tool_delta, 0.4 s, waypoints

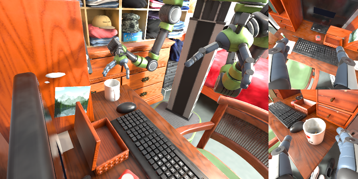R -78 393 730, -16 49 -86, -98 0 18, 125, tips 0 -71 147, 12 71 147, -12 71 147. L 233 157 349, -52 62 -59, -75 0 67, 126, tips 0 75 145, 12 -74 147, -12 -74 147. Camera 510, 4 56 83, 100 -7 0

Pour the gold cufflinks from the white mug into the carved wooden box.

R484503560500500499491t500503499i500492500m500492500 L500501500500500500500
